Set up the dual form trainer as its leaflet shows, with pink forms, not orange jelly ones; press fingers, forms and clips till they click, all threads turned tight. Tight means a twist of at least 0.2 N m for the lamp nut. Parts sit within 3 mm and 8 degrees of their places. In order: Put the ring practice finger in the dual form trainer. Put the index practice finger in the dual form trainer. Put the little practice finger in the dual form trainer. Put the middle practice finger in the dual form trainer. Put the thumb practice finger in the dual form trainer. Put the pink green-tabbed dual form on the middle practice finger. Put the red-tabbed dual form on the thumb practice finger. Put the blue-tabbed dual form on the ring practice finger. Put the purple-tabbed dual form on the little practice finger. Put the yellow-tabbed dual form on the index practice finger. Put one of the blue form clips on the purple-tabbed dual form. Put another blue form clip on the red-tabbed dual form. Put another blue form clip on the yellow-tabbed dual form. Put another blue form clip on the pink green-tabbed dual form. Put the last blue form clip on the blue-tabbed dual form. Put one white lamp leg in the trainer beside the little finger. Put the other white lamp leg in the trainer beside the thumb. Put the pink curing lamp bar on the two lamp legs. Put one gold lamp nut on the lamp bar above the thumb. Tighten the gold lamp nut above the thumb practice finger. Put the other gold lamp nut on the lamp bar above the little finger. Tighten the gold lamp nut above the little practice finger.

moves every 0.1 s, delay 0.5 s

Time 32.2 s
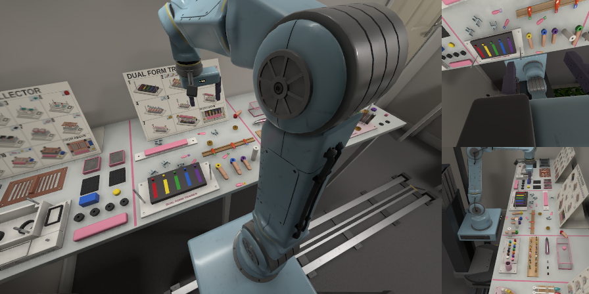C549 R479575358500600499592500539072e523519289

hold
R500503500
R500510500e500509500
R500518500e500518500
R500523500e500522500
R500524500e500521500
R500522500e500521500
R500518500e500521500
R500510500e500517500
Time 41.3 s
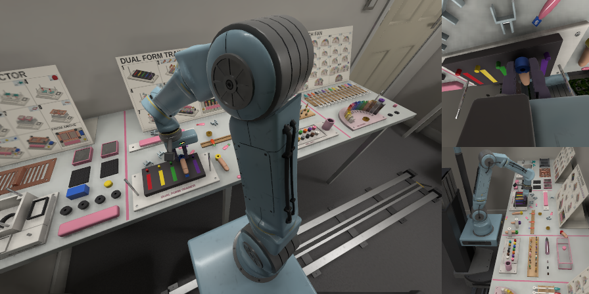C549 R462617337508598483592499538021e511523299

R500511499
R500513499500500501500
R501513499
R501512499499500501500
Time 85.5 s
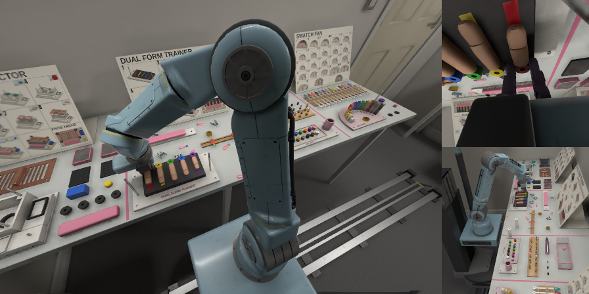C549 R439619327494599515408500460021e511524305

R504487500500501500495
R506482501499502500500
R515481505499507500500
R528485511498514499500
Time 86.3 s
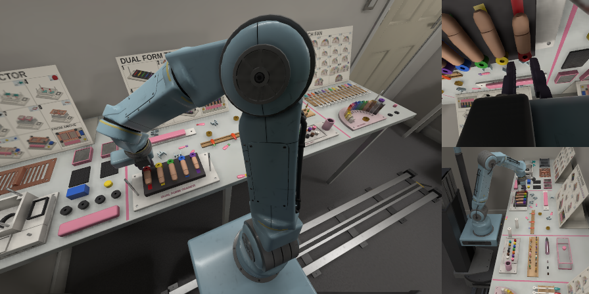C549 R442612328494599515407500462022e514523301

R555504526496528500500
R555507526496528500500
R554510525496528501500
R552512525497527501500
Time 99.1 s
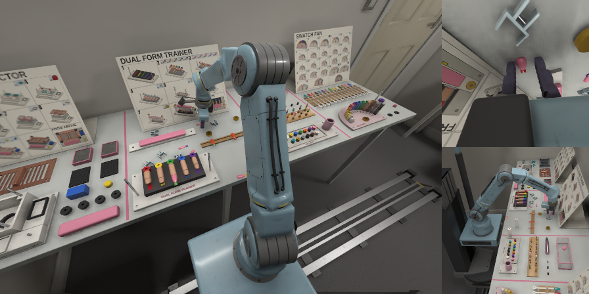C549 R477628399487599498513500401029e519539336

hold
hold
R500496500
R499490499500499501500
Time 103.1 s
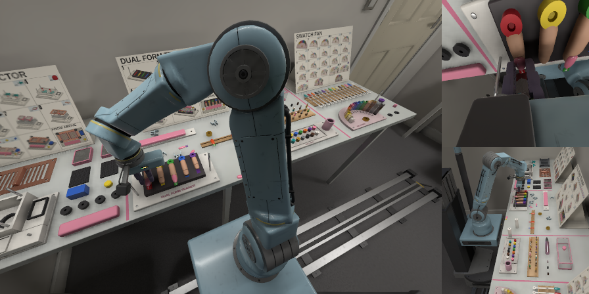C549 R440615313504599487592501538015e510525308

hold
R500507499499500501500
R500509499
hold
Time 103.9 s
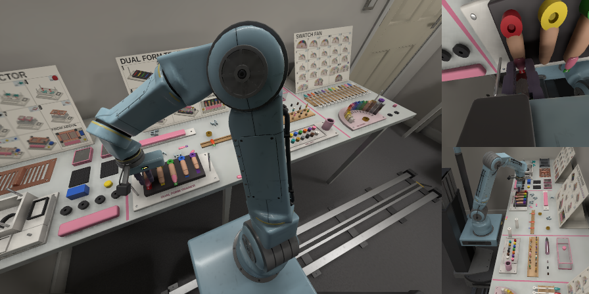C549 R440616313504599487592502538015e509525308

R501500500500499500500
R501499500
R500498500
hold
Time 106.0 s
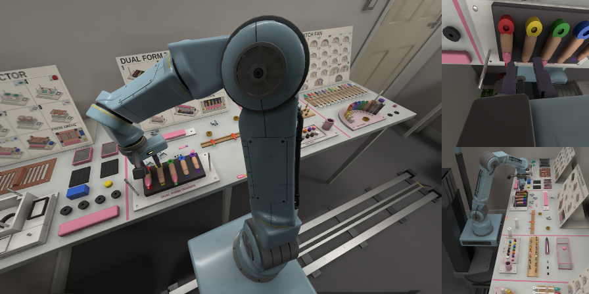C549 R445608320507599491573501568026e515523305

R521504525500457503500
R521507526500457502500e521505516
R521510525499458502500
R520513525498459502500
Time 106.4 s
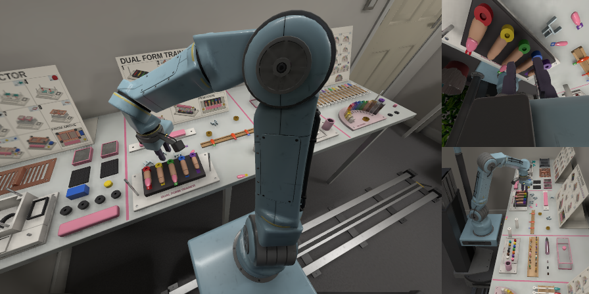C549 R455606331507600497518501598026e522523306

R518517521499462501500
R515521517499469501500
R510521512499479501500
R505516506500490501500
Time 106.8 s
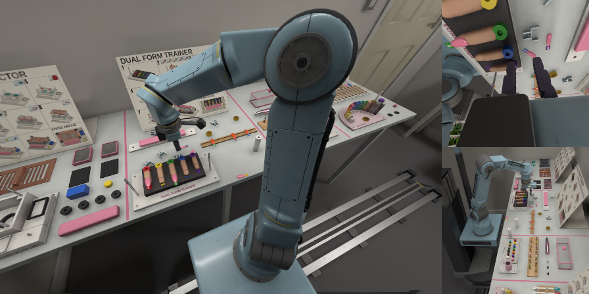C549 R464608342503600501454501589026e530524310

R501510501500496500500
hold
hold
hold
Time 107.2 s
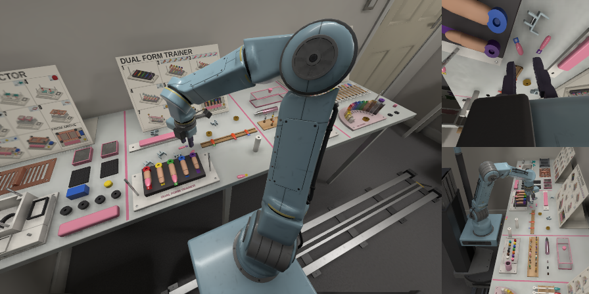C549 R472615352500600499414500551026e540529321

hold
hold
hold
hold
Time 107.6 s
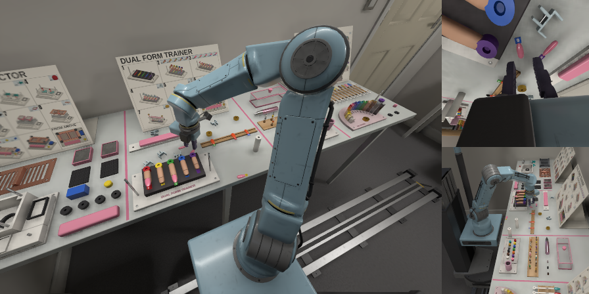C549 R473620353500600499409500542026e541532325

R500504500
R500509500
R500514501
R499516500
R499514500
R500509500
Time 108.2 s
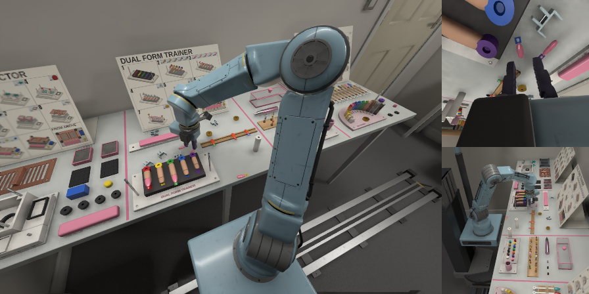C549 R473620353500600499409500542026e541531325

hold
R500501500
hold
R500501500500500500483
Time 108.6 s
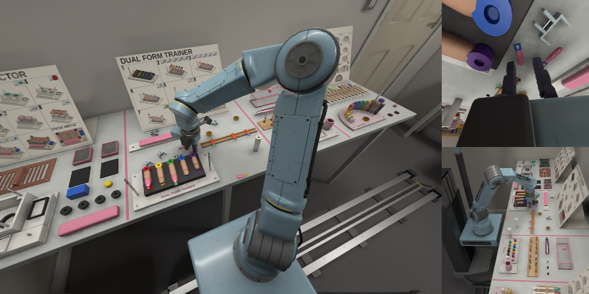C549 R473626353500600499409500542026e540533328

hold
hold
hold
R500501500500500500497
hold
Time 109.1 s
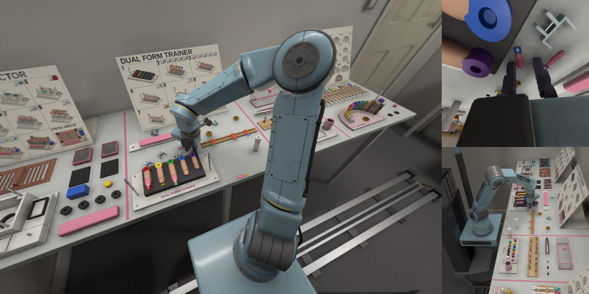C549 R473627353500600499409500542026e539534330

hold
hold
hold
hold
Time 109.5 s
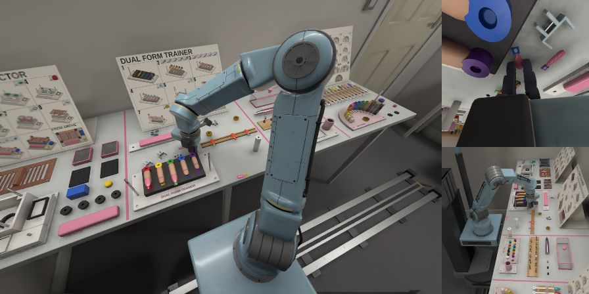C549 R473627353500600499409500542011e539534330

R500495500
R500488500500499500500
R499475497500497500500e507494488
R499465492500494500500
R500462481500486500500
R499465470500476500500
R499478458500467500500
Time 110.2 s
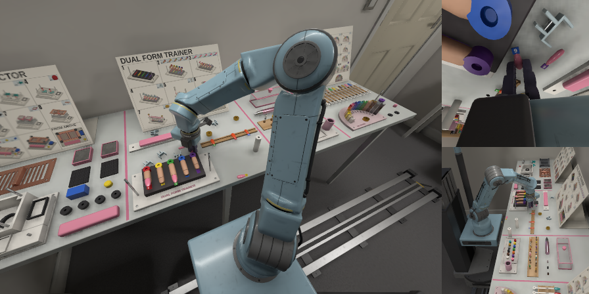C549 R473626353500600499409500542011e539534329

R499492451500461500500e515499494
R499505454500463499500
R500513463499470499500
R500515475499481500500
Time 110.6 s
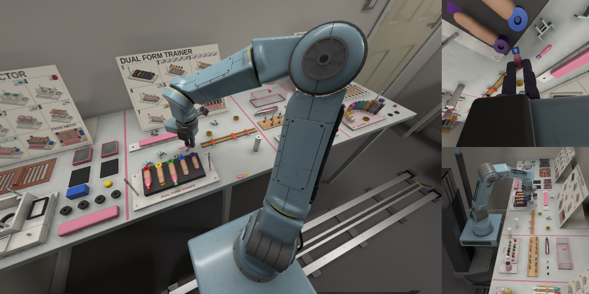C549 R473611348499600500404499527011e543529321

R500513489499491501500
R500508496500496500500
R500503499
hold
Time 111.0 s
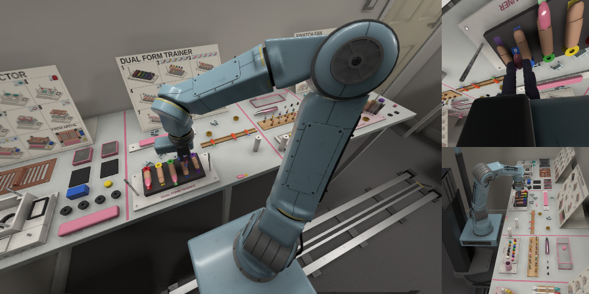C549 R472609328500600500403500474011e548528316

hold
hold
hold
hold
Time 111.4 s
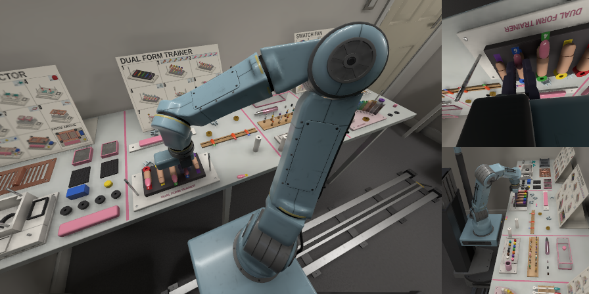C549 R472613323500600500408500461011e547529319

R500502500
R500505499
R500506499
R500506500
R500505500
R500503500
R500504500
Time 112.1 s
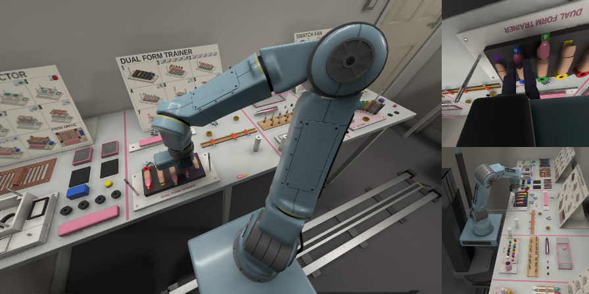C549 R472614323500600500408499462011e547529319

R500506500
hold
hold
hold
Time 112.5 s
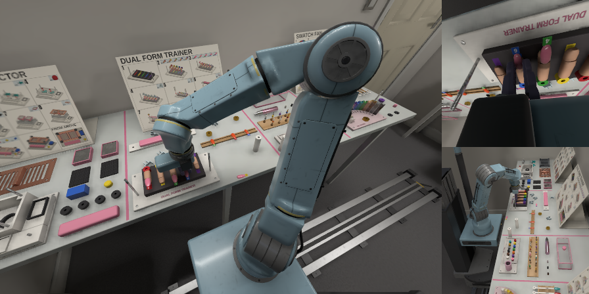C549 R472616323500600500408499462011e546529320

hold
hold
hold
hold
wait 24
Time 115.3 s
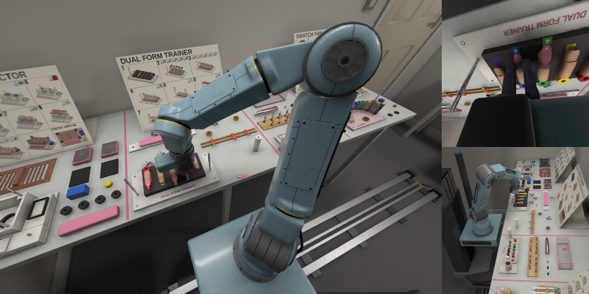C549 R472616323499600500408499462011e546529320

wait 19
R500505500
R500507500
R500509500
R500508500500500499500
hold
hold
R500506500500500500500
R500504500
R500502500
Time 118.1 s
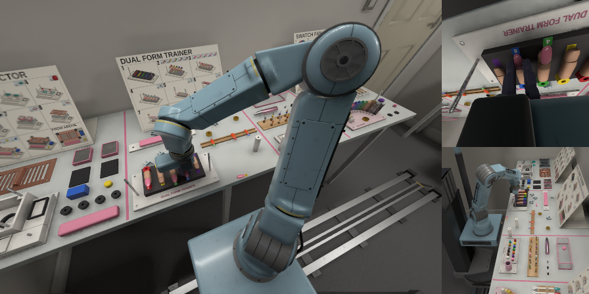C549 R472616323499600500408499462011e545530321

R500500500
R500499500
R500498500
hold
hold
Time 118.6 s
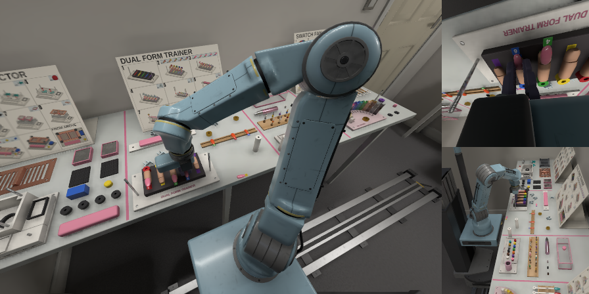C549 R472616323500600500408500462011e546529320

R500498500500500501508
hold
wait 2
R500498500
R500493500
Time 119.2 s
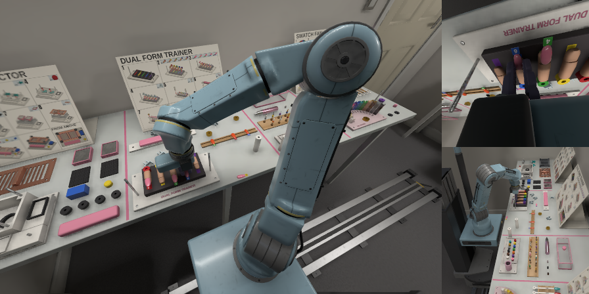C549 R472616323500600500408500462011e546529320

R499489504501505500504
R496487510502513500500
R491488516503522501500
R489491522505530501500
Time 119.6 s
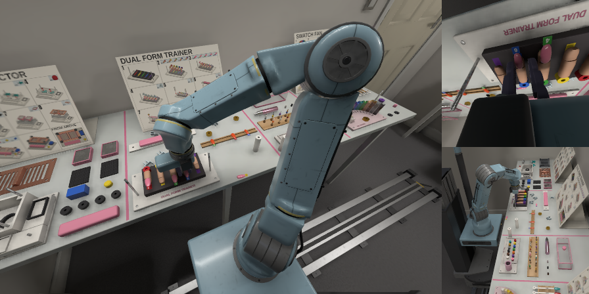C549 R472616323499600500408499462019e546529320

R487495527507535500500
R486497530508539499500e467492486
R486499530507540498500e474503511
R487502530507539498500e477510525
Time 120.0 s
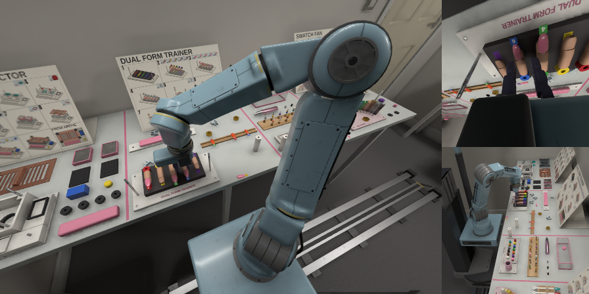C549 R471611325499600501405499470023e547528317

R487506531507540497500e473511526
R488509529506539495500e469513525
R490515527505536495500e469514524
R493519522504529495500e473514521
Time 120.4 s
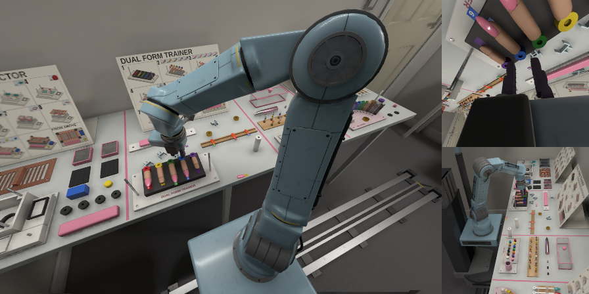C549 R466609337502599510402500522023e536524310

R496519515502520497500
R499516508501510498500
R501510503501504499500
R500505500500501500500
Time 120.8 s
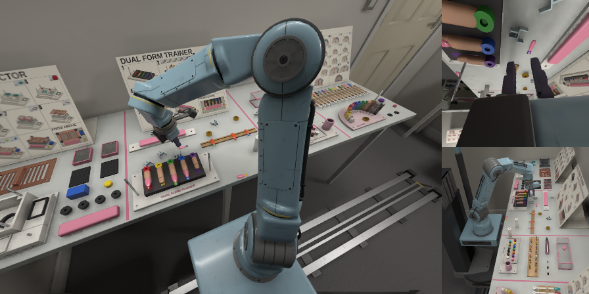C549 R460611350516598514432501573023e524529321

R500501500
hold
hold
hold
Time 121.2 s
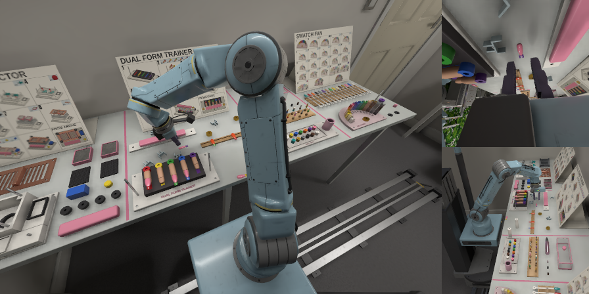C549 R458618357525596511458501591023e516534328

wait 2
R501504500
R502509501
R503514503
R503516503
R503513502
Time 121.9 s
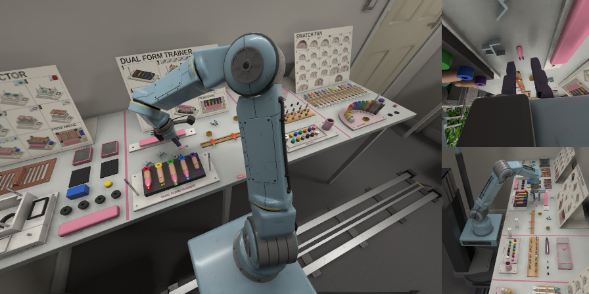C549 R458620357525596510459501591023e516534329

R502508501
R501504501
hold
R500501500500500500490
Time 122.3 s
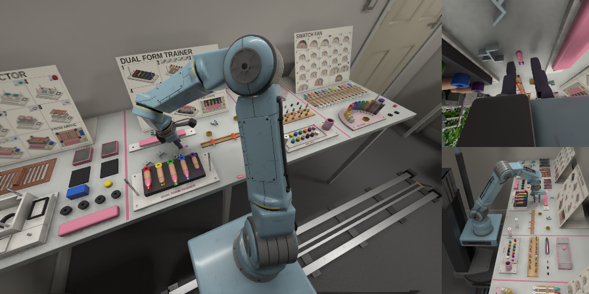C549 R459624358525596510459501591023e516535331

R500501500500500500485
hold
hold
R500501500500500500497
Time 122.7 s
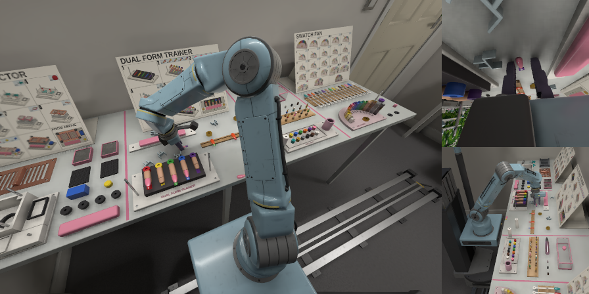C549 R460627358525596510459501591023e515537332

hold
hold
hold
R500496500
